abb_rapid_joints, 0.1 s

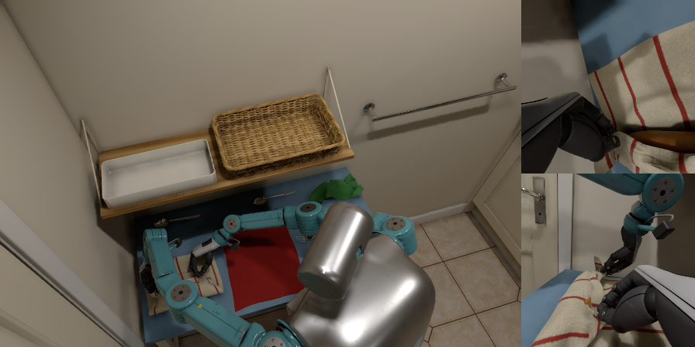R joints 73 -10 -81 36 124 -38 -32, 530 204 39, -36 52 -77, 61 76 23, 0, tips 15 46 122, 21 53 125, 6 52 124. L joints 90 22 -96 38 66 -92 30, 582 356 46, -68 27 -68, -72 -43 54, 0, tips 17 -44 122, 20 -57 126, 4 -54 124. Torso joints 247. Base. Camera -86 397 1386, 48 -39 -79, -67 -75 -3
T_ROB_R: MoveAbsJ [73.1,-9.7,-81.2,36.4,123.9,-37.8,-32.2], vmax, fine, tool0;
T_ROB_R: g_MoveTo 0.0;
T_ROB_R: Set_thumb [14.9,46.1,122.2];
T_ROB_R: Set_index [20.9,53.1,124.7];
T_ROB_R: Set_middle [5.7,51.7,124.1];
T_ROB_L: MoveAbsJ [89.8,21.5,-95.7,38.5,66.4,-91.7,29.8], vmax, fine, tool0;
T_ROB_L: g_MoveTo 0.0;
T_ROB_L: Set_thumb [17.1,-44.0,122.4];
T_ROB_L: Set_index [20.4,-57.0,125.5];
T_ROB_L: Set_middle [4.4,-53.7,124.5];
Set_torso [247.1];
Set_base [0.0,0.0,0.0];

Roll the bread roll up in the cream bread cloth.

T_ROB_R: MoveAbsJ [72.6,-8.6,-81.8,38.5,122.7,-35.2,-32.1], vmax, fine, tool0;
T_ROB_R: g_MoveTo 0.4;
T_ROB_R: Set_thumb [19.7,75.8,104.9];
T_ROB_R: Set_index [19.2,31.3,113.5];
T_ROB_R: Set_middle [4.5,42.8,119.1];
T_ROB_L: MoveAbsJ [89.4,20.1,-95.6,35.9,66.3,-90.6,29.0], vmax, fine, tool0;
T_ROB_L: Set_thumb [20.3,-74.6,104.5];
T_ROB_L: Set_index [19.5,-31.1,112.5];
T_ROB_L: Set_middle [5.0,-43.0,119.0];
Set_base [-0.1,0.0,0.0];
